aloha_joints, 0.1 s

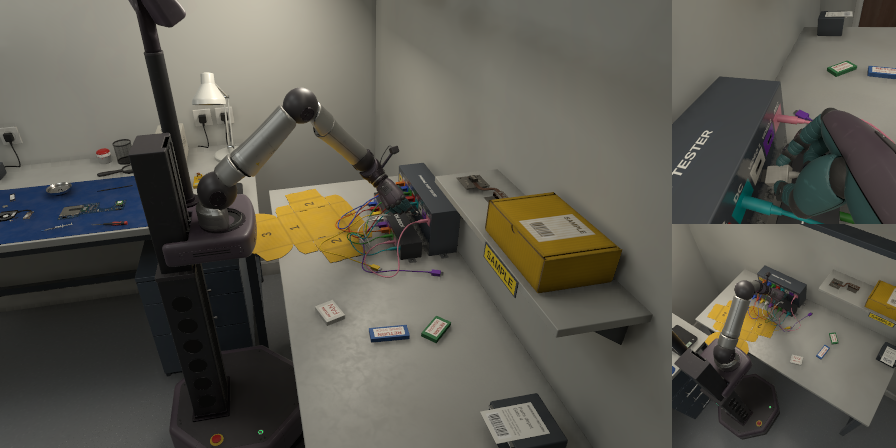R joints -4 50 20 89 93 -61 1, 676 34 972, 65 -3 -76, -3 -100 1, 4, tips 8 34 123, 15 61 126, 7 45 63, -10 43 56, -21 42 51. Torso joints 725. Base. Camera 205 -1341 1819, 13 84 -53, 98 -17 -4
[-0.069, 0.867, 0.350, 1.561, 1.622, -1.068, 0.024, 0.04, 0.008, 0.034, 0.123, 0.015, 0.061, 0.126, 0.007, 0.045, 0.063, -0.010, 0.043, 0.056, -0.021, 0.042, 0.051, 0.725, 0.000, 0.000, 0.000]

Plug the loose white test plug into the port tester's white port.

[-0.069, 0.869, 0.349, 1.556, 1.617, -1.066, 0.026, 0.00, 0.019, 0.067, 0.108, 0.023, 0.027, 0.108, 0.007, 0.045, 0.062, -0.010, 0.043, 0.056, -0.021, 0.042, 0.051, 0.725, 0.000, 0.000, 0.000]
